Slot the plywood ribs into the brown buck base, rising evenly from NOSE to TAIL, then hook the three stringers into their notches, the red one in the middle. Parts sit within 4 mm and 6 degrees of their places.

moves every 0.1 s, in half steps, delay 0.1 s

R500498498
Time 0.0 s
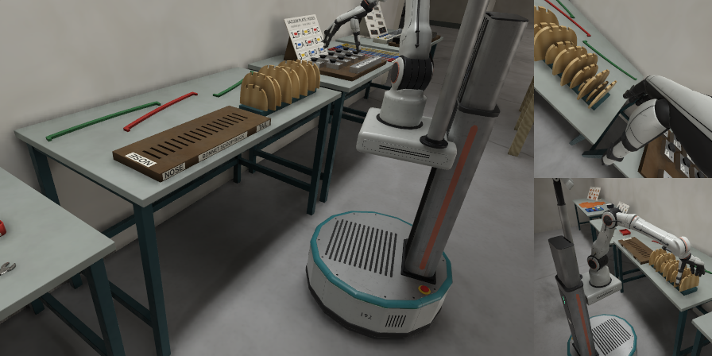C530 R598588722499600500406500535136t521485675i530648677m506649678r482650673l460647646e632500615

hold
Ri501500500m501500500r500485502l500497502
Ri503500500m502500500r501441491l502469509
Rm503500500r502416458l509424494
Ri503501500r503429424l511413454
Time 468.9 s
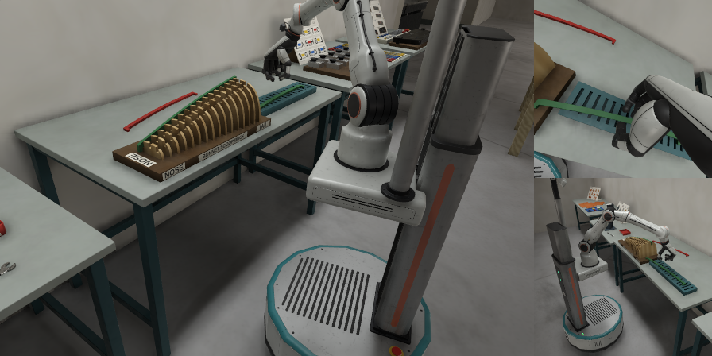C530 R518618655511596473426526561013t524542654i525591656m509562605r486557594l470555585e566519560

R503522522524480503500
R505536516520484501500
R505550510514490501500
R502540504508496502500
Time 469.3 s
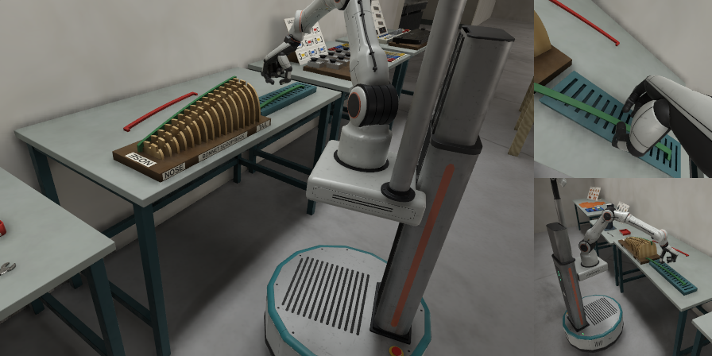C530 R518624661513599491417516554013t524542654i525591656m509562605r486557594l470555585e566518560

R500516500
hold
hold
hold
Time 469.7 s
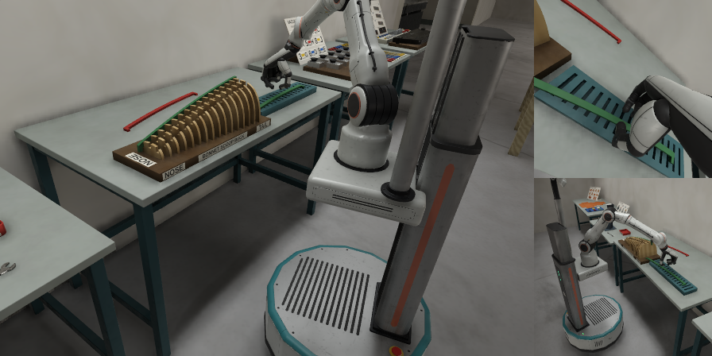C530 R518628662512599493417514553013t524542654i525591656m509562605r486557594l470555585e566519561

hold
hold
R500496496
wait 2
R500512498
R500526498
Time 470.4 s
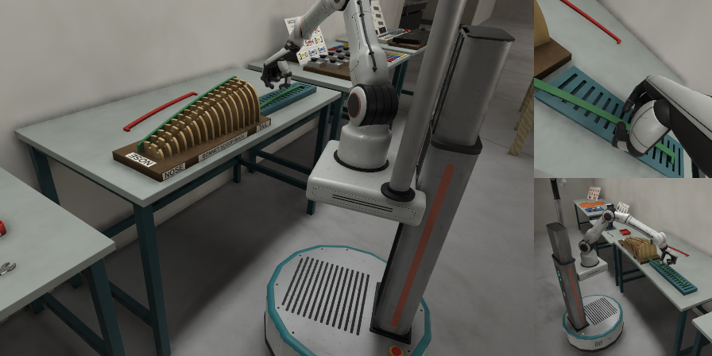C530 R518628661512599493417514553013t524542654i525591656m509562605r486557594l470555585e566519561

R500522496500498500500
hold
hold
hold
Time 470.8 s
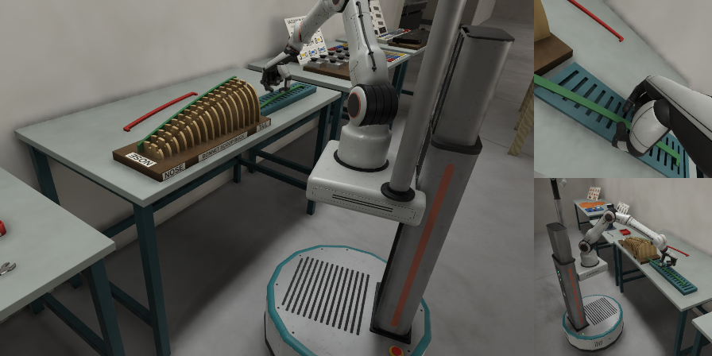C530 R518632661512599493416514553013t524542654i525591656m509562605r486557594l470555585e566520562

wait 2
R500502498
R500508496
R498510496500500502500
R498508496
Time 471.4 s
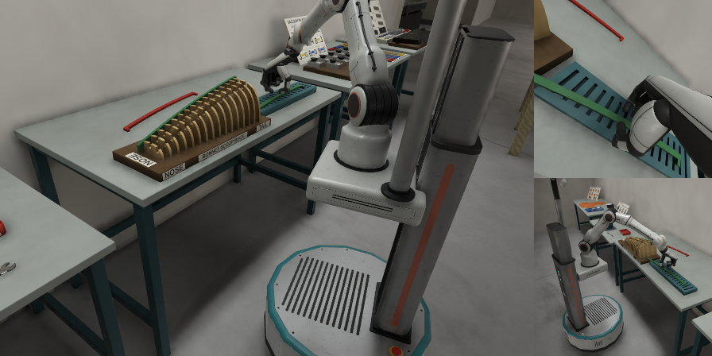C530 R518634661512599493416514553013t524542654i525591656m509562605r486557594l470555585e566521562

R500508498
R500508498
R500506498
R502504496
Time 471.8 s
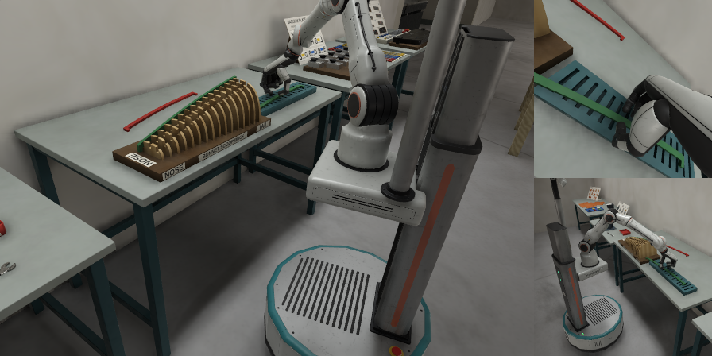C530 R518636661512599493416514553013t524542654i525591656m509562605r486557594l470555585e565521563

R502504496
R502504498
R500504500
R500504498
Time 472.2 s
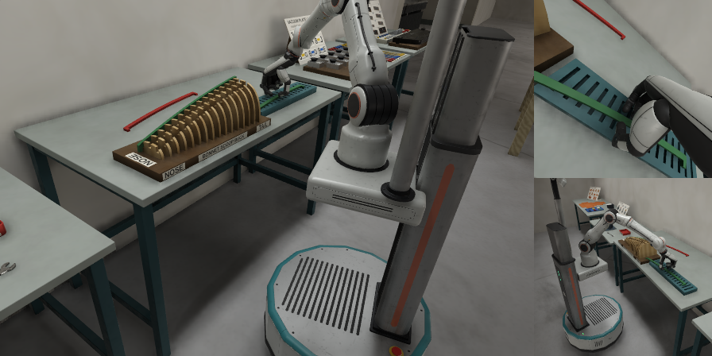C530 R518637661512599493416514553013t524542654i525591656m509562605r486557594l470555585e565522563

R500504498
R500504498
R500504498
R500504496
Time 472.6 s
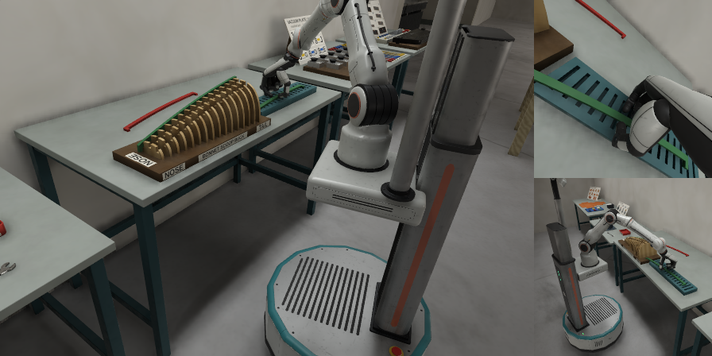C530 R518639661512599493416514553013t524542654i525591656m509562605r486557594l470555585e565522564

R500498498
hold
R502498498i500501501
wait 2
Ri499501501
Rt500501501i499500501
R500500498t500505500i500495500
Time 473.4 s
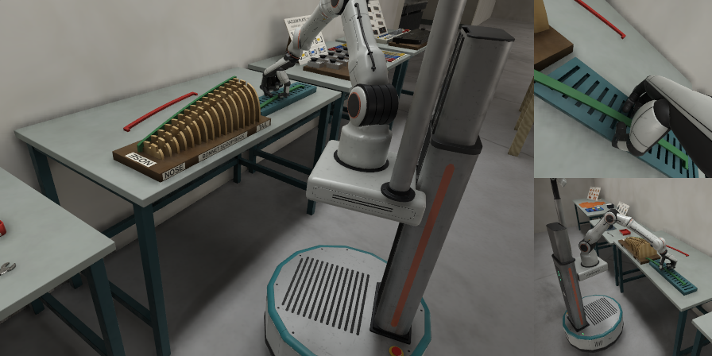C530 R518638661511599493416513553013t524542654i525591657m509562605r486557594l470555585e565522564

R498502500t500505500
R498502500500502500500t500504500i501495500
Rt500502500i501495500
Rt500497500i500495500
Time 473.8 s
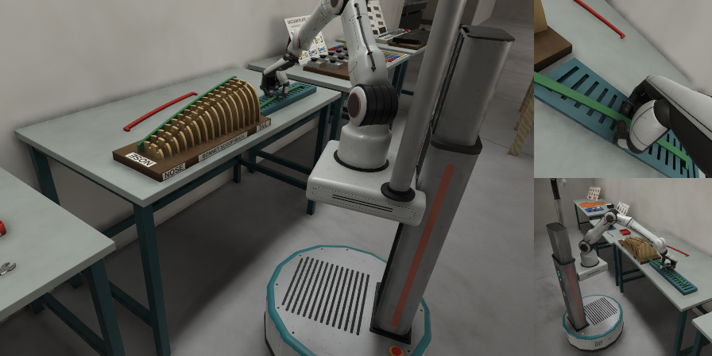C530 R517639661511599493416513553006t524546654i525586656m509561605r486557594l470555585e565522564

Ri500495500
Ri500495500
Ri500496500
Ri500495500
